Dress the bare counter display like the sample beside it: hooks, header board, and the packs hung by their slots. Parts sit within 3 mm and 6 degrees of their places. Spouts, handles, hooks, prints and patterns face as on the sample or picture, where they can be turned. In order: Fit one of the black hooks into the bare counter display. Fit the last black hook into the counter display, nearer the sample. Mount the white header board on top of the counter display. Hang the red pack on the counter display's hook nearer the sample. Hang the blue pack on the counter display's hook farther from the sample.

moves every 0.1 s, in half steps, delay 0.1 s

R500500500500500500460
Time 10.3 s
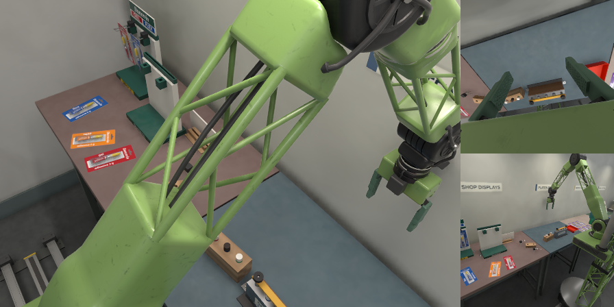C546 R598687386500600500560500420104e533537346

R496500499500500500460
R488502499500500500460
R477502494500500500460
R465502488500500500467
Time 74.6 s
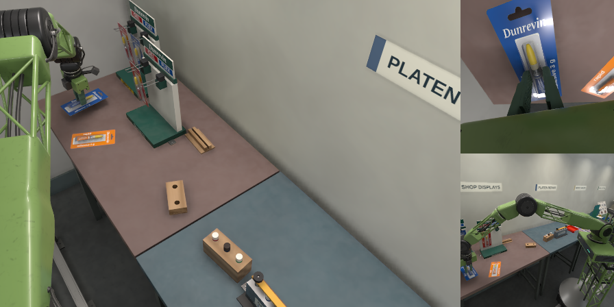C546 R359749554494600506571509430021e385619459

R555464469535508512500
R556472471538510504500
R558472472538512497500
R562472472538514490500
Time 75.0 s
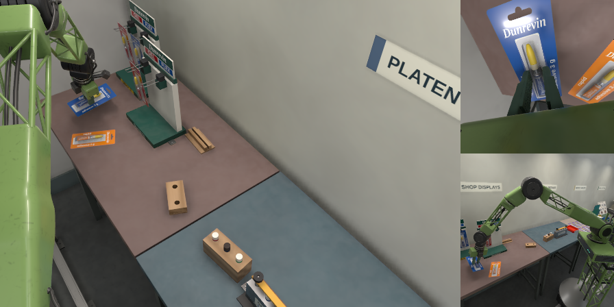C546 R372741547486592536564536432021e395592450

R562474470541514487500
R563474468543514483500
R566474467542514478500
R564472471539514471500
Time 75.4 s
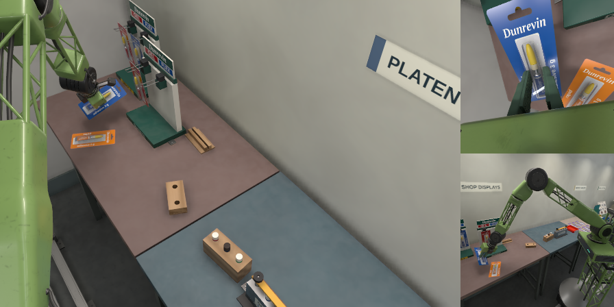C546 R384735541498580560562548438021e396584446

R559476470536516464500
R554478471533518459500
R550480473528518456500
R547480474524518454500
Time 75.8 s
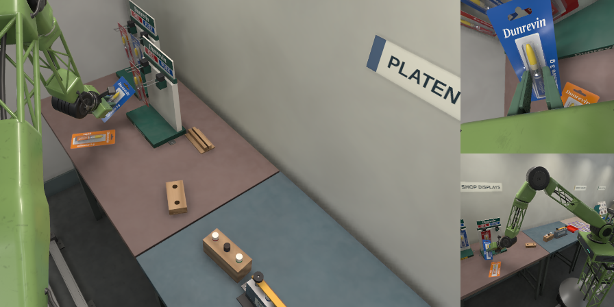C546 R399729533526555579569547445021e390585446

R541482475521520451500
R539482475518520452500
R538482473515522452500
R543482466513524453500
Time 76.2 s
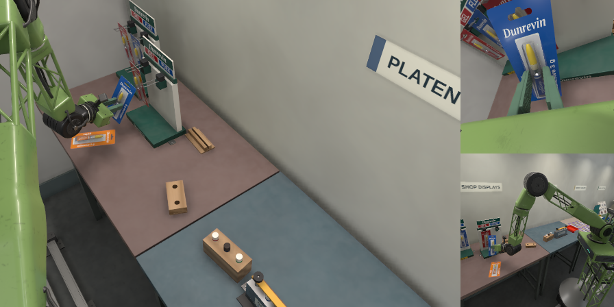C546 R409724527552530580575529440021e383595449

R546482461510526454500
R554482457506528456500
R555484458504526459500
R550486469503522468500
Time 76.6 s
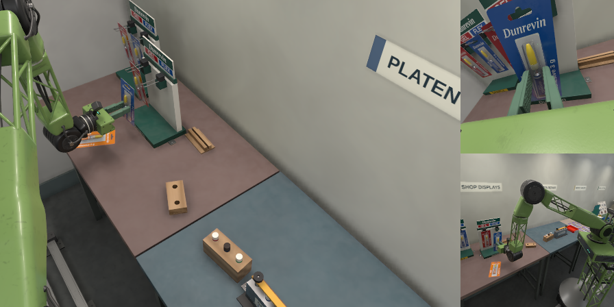C546 R420720517572504569568508428021e381605453

R545492484502518479500
R537496503502510489500
R529500515
R519502515
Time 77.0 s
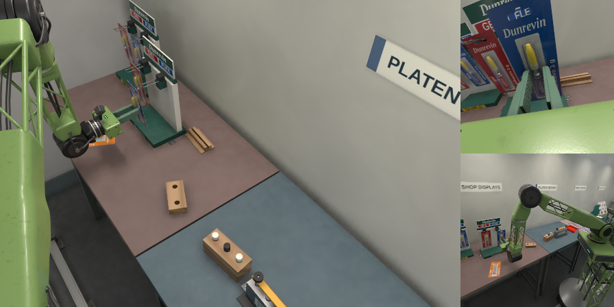C546 R429718515579493561561500421021e384608455

R510502510
R505502506
R505500503
hold
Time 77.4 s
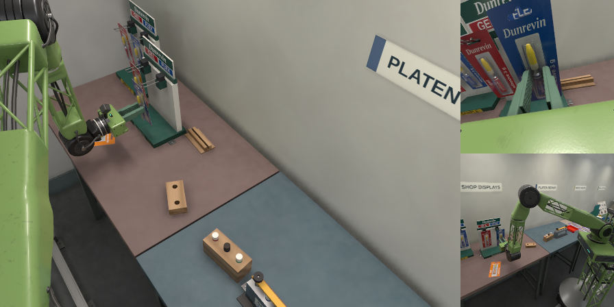C546 R432718517579493561561500421021e387609456

hold
hold
R503502502
R508502506499498502500
R512502508
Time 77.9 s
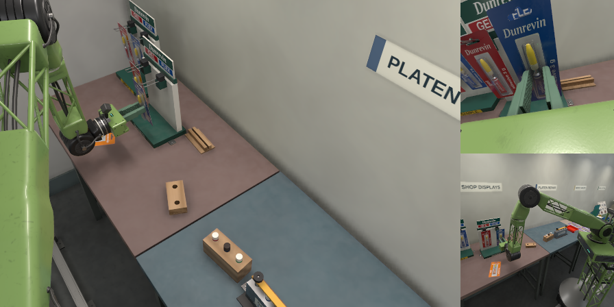C546 R433718518579493561561500421021e388609456

R512500508
R510502510
R512504511
R515502513
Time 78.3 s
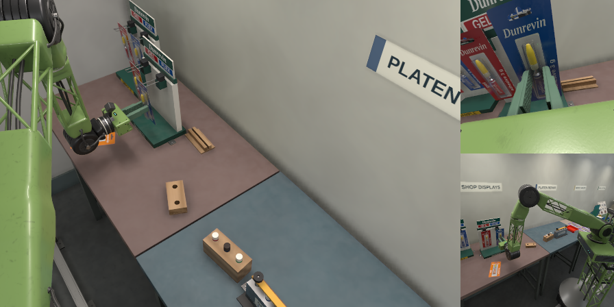C546 R435718520578494562562500422021e391609457

R520502516
R521500515
R517500511
R510500510
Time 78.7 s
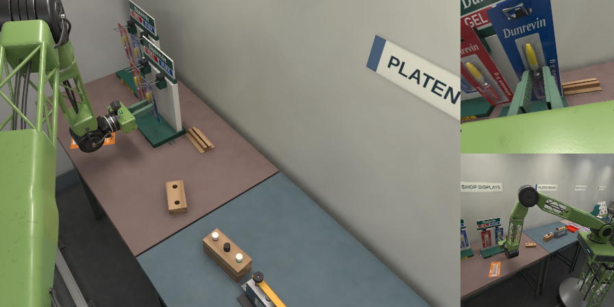C546 R439719523578494562562500421021e395610458

R507502507
R505502503
hold
hold
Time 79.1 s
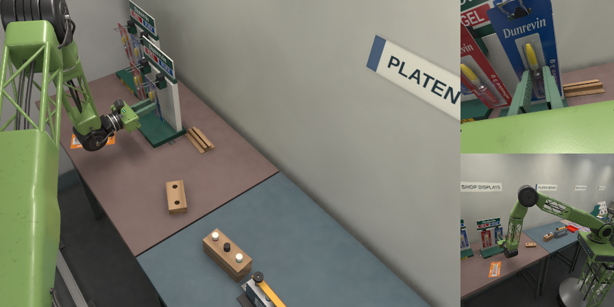C546 R441719524578494562562500422021e396610458

hold
R500500500500500500512
hold
hold
hold
